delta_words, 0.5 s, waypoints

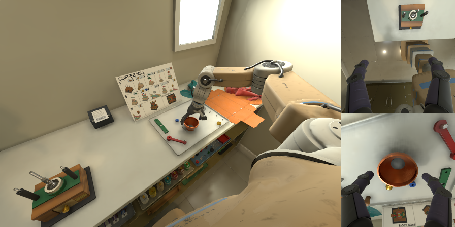R 126 522 517, -7 98 18, -93 0 -36, 106, tips 0 -61 146, 0 61 146. L -416 155 -16, 0 100 0, 81 0 58, 126, tips 0 75 146, 0 -74 147. Base. Head -36 42. Camera 593, 0 67 74, 100 0 0

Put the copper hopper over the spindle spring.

R down 11 tipaway 0 open 1t500501500i500500500 L right 0 B500500500
